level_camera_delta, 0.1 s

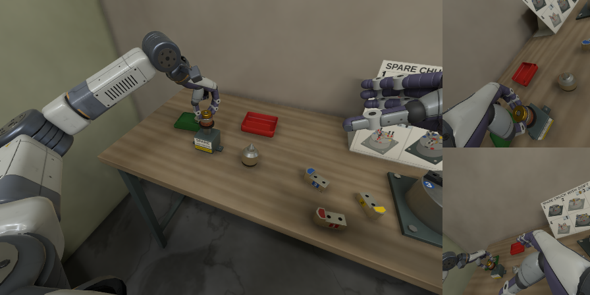R 193 135 236, -72 42 56, 61 -1 79, 96, tips 15 -12 123, 21 106 124, 4 106 125, -13 107 122, -28 104 102. L -47 335 532, 0 100 0, -75 0 -67, 31, tips 15 -21 124, 24 -67 125, 6 -66 126, -10 -40 66, -21 -39 59. Camera 1318, 0 68 74, 100 0 0

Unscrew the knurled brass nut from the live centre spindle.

R500500500 L500500500500500500498t500500500i499500500m500501500r500500500l500500500
